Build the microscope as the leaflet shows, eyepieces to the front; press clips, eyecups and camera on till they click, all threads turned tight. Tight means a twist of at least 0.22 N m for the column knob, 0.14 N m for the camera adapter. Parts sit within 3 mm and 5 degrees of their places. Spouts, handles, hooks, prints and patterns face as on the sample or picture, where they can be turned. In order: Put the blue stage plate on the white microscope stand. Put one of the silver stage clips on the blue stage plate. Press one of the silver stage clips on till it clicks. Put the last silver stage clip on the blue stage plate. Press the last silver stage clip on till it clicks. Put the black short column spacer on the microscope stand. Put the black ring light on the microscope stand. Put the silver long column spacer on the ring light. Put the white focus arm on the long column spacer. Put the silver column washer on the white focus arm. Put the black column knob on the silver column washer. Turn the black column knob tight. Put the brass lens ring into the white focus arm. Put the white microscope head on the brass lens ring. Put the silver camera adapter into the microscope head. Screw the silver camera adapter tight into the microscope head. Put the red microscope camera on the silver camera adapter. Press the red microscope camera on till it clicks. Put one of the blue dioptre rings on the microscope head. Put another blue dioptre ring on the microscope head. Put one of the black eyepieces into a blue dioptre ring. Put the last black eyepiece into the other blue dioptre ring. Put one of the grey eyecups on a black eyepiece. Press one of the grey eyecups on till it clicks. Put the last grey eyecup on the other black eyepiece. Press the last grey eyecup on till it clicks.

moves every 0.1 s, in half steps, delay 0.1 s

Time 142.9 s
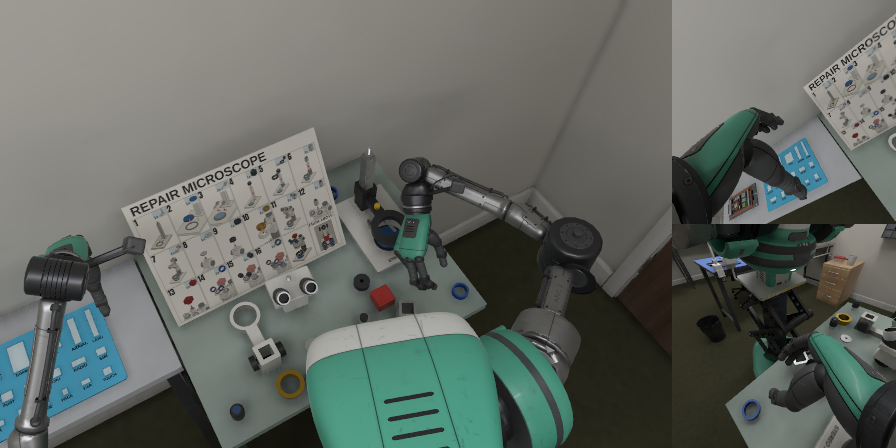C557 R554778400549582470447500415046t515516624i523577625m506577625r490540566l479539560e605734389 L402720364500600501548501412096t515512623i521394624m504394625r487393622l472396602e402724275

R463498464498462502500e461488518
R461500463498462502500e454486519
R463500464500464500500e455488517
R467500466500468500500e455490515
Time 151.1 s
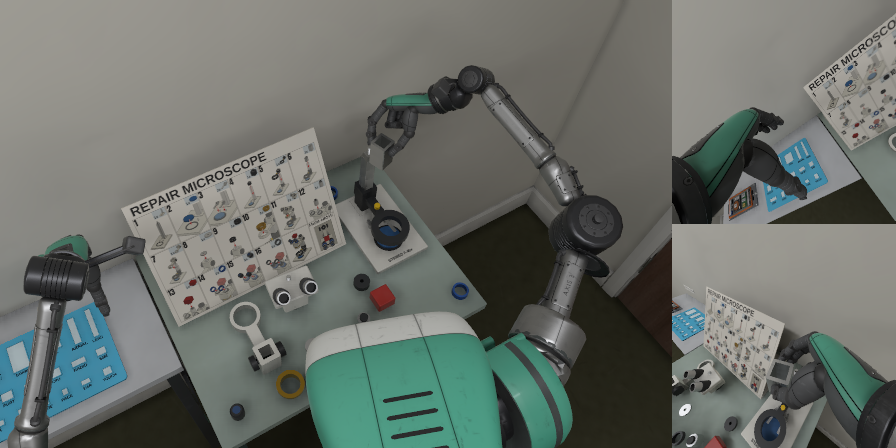C557 R524733450461581456426500567031t515523624i523569625m506569625r490543556l478542551e606714387 L402720364500600501548501412096t515512623i521394624m504394625r487393622l472396602e402724275

R488482535500534500500
R489488531500532500500
R492508523500522500500
R496524513500512500500
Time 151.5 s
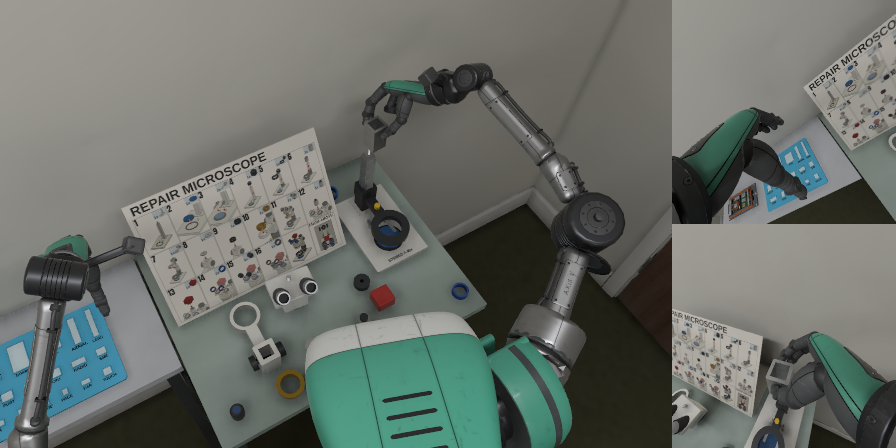C557 R521730458451581468445500583031t515523624i523569625m506569625r490543556l478542551e605711386 L402720364500600501548501412096t515512623i521394624m504394625r487393622l472396602e402724275

R499526506500506500500
R500514500
R500506498
hold
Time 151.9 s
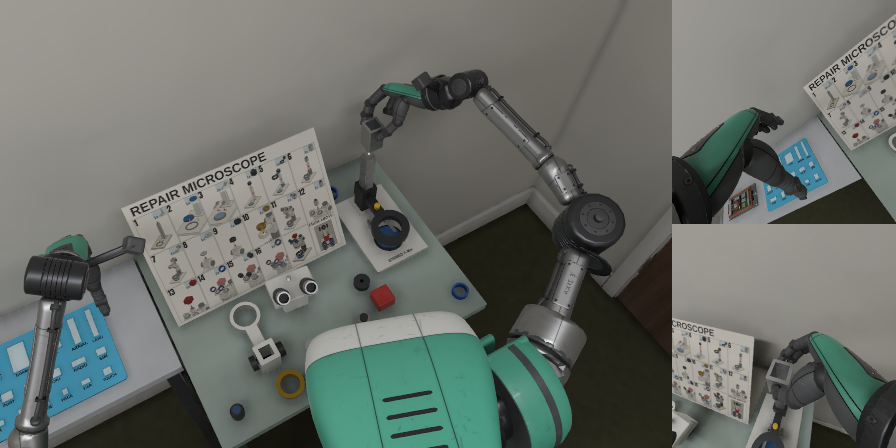C557 R520734460449581471450500586031t515523624i523569625m506569625r490543556l478542551e606713386 L402720364500600501548501412096t515512623i521394624m504394625r487393622l472396602e402724275

hold
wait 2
R500502498
R498508498
R498516500502500500500
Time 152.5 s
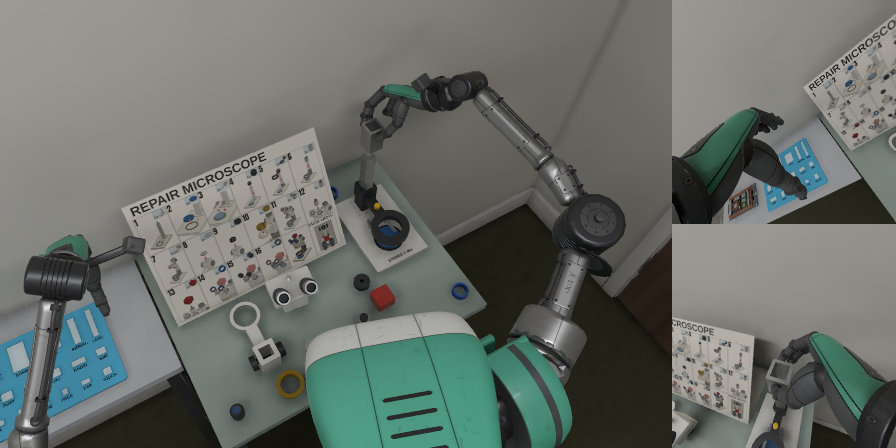C557 R520735460449581471450500586031t515523624i523569625m506569625r490543556l478542551e606713386 L402720364500600501548501412096t515512623i521394624m504394625r487393622l472396602e402724275

R498522500502500498500
R498528500502500498500
R498532500
R500536498
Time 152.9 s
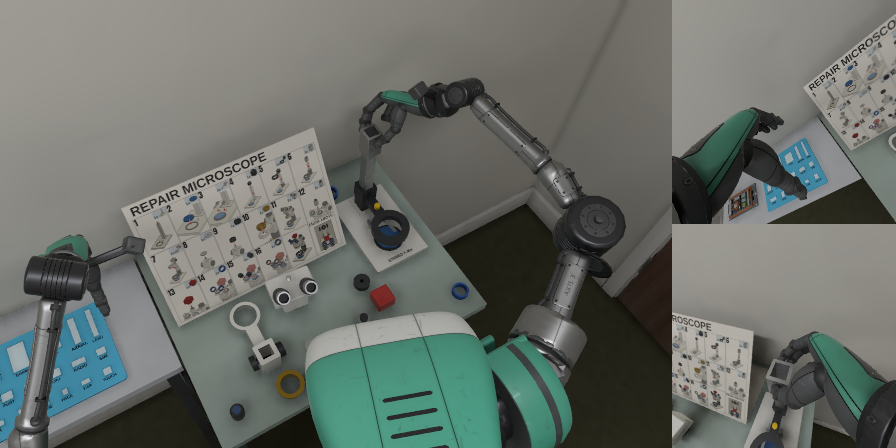C557 R519739460450582471450499586031t515523624i523569625m506569625r490543556l478542551e607714386 L402720364500600501548501412096t515512623i521394624m504394625r487393622l472396602e402724275

R502540498e509508497
R500546500e504508499
R500552500t502515497i499493498m500491497e502512502
R500562498e504518501
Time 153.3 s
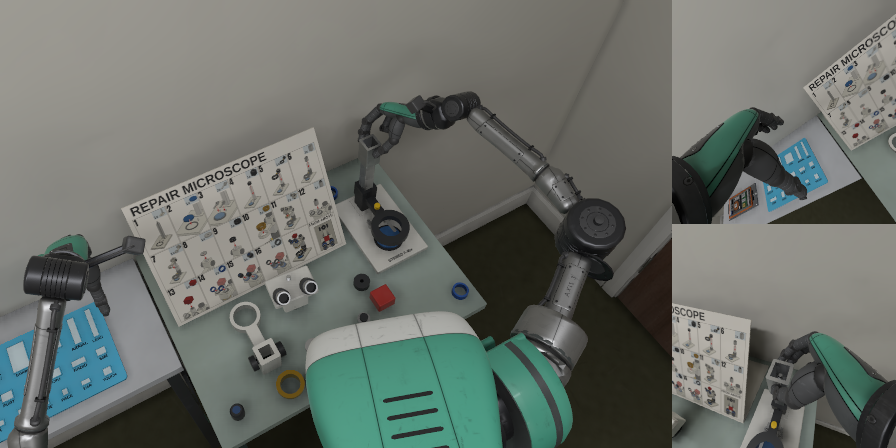C557 R519748460450582472450499586031t515523624i523569625m506569625r490543556l478542551e608717386 L402720364500600501548501412096t515512623i521394624m504394625r487393622l472396602e402723275

R500564500
R502560500
R502556498
R500542498
